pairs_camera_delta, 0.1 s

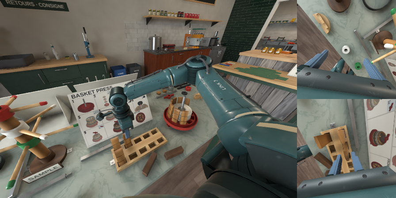R -108 164 482, 1 83 56, -51 -48 72, 30. L -501 240 135, 1 83 56, 29 -54 79, 110. Base. Camera 528, 0 -82 -57

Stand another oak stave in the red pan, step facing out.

R: position x=+0 y=+11 z=+9 rotation rx=+0.0 ry=-0.2 rz=+0.4 grip=-30 | L: position x=+0 y=+0 z=+0
